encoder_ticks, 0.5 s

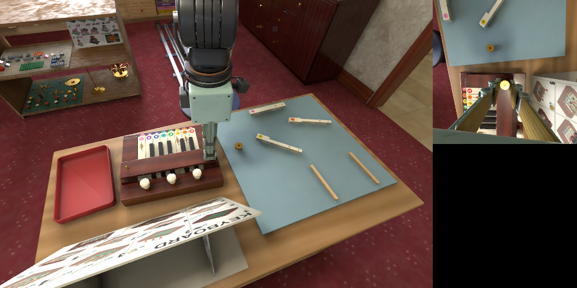R joints 19 56 78 0 47 84, 912 -306 870, -1 0 -100, 97 -23 -1, 27. Torso joints 146. Camera 1247 -414 1332, -58 23 -78, 33 94 2
2265,2685,2930,2046,2580,3006,27,146

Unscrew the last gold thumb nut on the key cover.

2264,2684,2932,2043,2577,2461,18,146
